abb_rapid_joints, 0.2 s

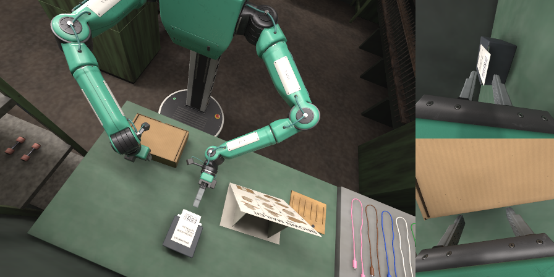R joints 89 8 -112 66 -76 75 50, 656 -15 75, -13 -2 -99, -7 100 -1, 79. L joints 73 46 -112 94 -25 -55 32, 748 288 87, 98 1 -21, -21 0 -98, 30. Torso joints 647. Base. Camera 857 250 864, -46 -3 -89, -36 92 15
T_ROB_R: MoveAbsJ [88.6,8.3,-111.6,65.6,-76.3,74.8,50.5], vmax, fine, tool0;
T_ROB_R: g_MoveTo 79.5;
T_ROB_L: MoveAbsJ [73.2,46.1,-111.9,93.7,-25.3,-54.7,31.8], vmax, fine, tool0;
T_ROB_L: g_MoveTo 30.0;
Set_torso [647.3];
Set_base [0.0,0.0,0.0];

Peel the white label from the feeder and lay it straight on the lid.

T_ROB_L: MoveAbsJ [72.6,43.5,-110.8,88.3,-25.2,-51.9,32.5], vmax, fine, tool0;
